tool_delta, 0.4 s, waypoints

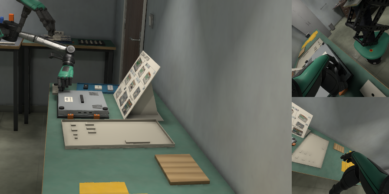R -373 216 1495, 0 100 0, 100 0 -6, 96, tips 15 -12 123, 21 106 124, 4 106 125, -13 107 122, -28 104 102. L -394 619 2157, 1 100 0, 6 0 100, 10, tips 22 -30 107, 18 -63 109, 6 -45 63, -10 -43 56, -22 -42 50. Base. Camera 658, 2 27 96, 100 -8 0

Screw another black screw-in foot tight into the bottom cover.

R500500500 L502501502499500501506t500505500i499495499m500500500r500500500l500500500
